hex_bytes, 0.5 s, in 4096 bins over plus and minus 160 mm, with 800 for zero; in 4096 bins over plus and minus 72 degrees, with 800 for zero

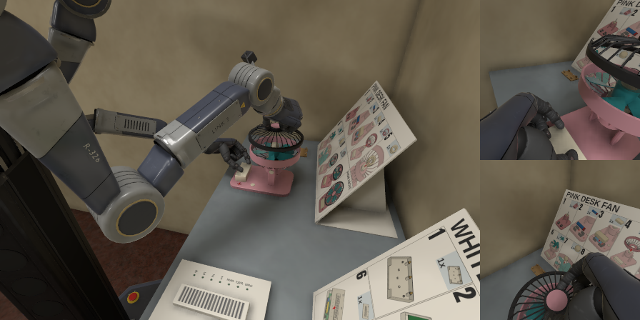R 93 288 630, -14 81 56, 97 -1 26, 21, tips 17 22 124, 14 70 125, 6 45 62, -10 44 55, -23 42 51. L -3 444 671, 62 70 -36, -52 2 -85, 20, tips 20 -22 124, 17 -71 125, 6 -44 73, -9 -40 64, -21 -40 58. Base. Camera 490, -2 54 84, 100 3 0

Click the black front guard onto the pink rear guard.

7277ED9427DF7FE7E9EFE7F17F98098008008008008008008017FE810800800800800800800800800800C0A800800800800800800800800800800800800800800800800800800
